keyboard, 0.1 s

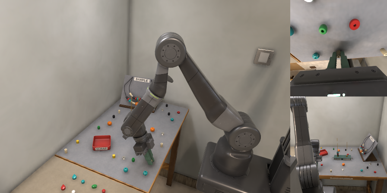R 67 730 732, 39 90 -17, 40 0 92, 12. Base. Camera 748, 3 47 88, 100 -5 0

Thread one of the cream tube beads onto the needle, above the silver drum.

> a2 r11 w5 x3
